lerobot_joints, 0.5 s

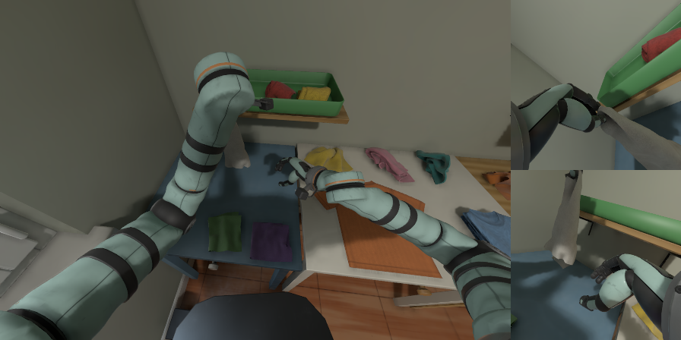R joints 34 51 -34 131 44 -68 90, 475 -101 942, 23 50 -84, 95 8 30, 35, tips 13 15 104, 18 63 105, 3 64 105. L joints 66 -1 -16 106 30 -143 87, 564 56 1124, 42 11 -90, -87 -24 -43, 0, tips 14 -35 103, 19 -47 105, 4 -46 104. Torso joints 232. Base. Head -3 41. Camera 149 -6 1353, 65 -4 -76, -5 -100 1
{"right_j1.pos": 34.1, "right_j2.pos": 51.1, "right_j3.pos": -34.2, "right_j4.pos": 130.9, "right_j5.pos": 43.7, "right_j6.pos": -68.2, "right_j7.pos": 90.2, "right_grip.pos": 44, "right_thumb_x.pos": 12.9, "right_thumb_y.pos": 15.4, "right_thumb_z.pos": 104.3, "right_index_x.pos": 17.6, "right_index_y.pos": 63.1, "right_index_z.pos": 105.4, "right_middle_x.pos": 3.5, "right_middle_y.pos": 63.5, "right_middle_z.pos": 105.1, "left_j1.pos": 66.2, "left_j2.pos": -1.3, "left_j3.pos": -16.0, "left_j4.pos": 105.9, "left_j5.pos": 30.1, "left_j6.pos": -143.1, "left_j7.pos": 87.5, "left_grip.pos": 0, "left_thumb_x.pos": 13.9, "left_thumb_y.pos": -35.1, "left_thumb_z.pos": 103.3, "left_index_x.pos": 18.7, "left_index_y.pos": -47.2, "left_index_z.pos": 104.8, "left_middle_x.pos": 4.1, "left_middle_y.pos": -46.3, "left_middle_z.pos": 104.3, "t1.pos": 231.9, "forward.pos": 0.0, "left.pos": 0.0, "turn_left.pos": 0.0, "pan.pos": -2.8, "tilt.pos": 41.2}

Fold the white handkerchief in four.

{"right_j1.pos": 28.7, "right_j2.pos": 47.4, "right_j3.pos": -30.3, "right_j4.pos": 123.3, "right_j5.pos": 42.6, "right_j6.pos": -47.5, "right_j7.pos": 87.4, "right_grip.pos": 44, "right_thumb_x.pos": 12.3, "right_thumb_y.pos": 15.1, "right_thumb_z.pos": 103.8, "right_index_x.pos": 17.6, "right_index_y.pos": 63.6, "right_index_z.pos": 105.1, "right_middle_x.pos": 3.5, "right_middle_y.pos": 63.3, "right_middle_z.pos": 105.3, "left_j1.pos": 69.7, "left_j2.pos": -2.1, "left_j3.pos": -14.2, "left_j4.pos": 104.9, "left_j5.pos": 30.5, "left_j6.pos": -144.8, "left_j7.pos": 87.1, "left_grip.pos": 0, "left_thumb_x.pos": 14.3, "left_thumb_y.pos": -49.2, "left_thumb_z.pos": 97.2, "left_index_x.pos": 17.4, "left_index_y.pos": -37.4, "left_index_z.pos": 100.8, "left_middle_x.pos": 3.4, "left_middle_y.pos": -43.2, "left_middle_z.pos": 103.1, "t1.pos": 232.1, "forward.pos": 0.1, "left.pos": 0.0, "turn_left.pos": 0.0, "pan.pos": -2.8, "tilt.pos": 41.2}
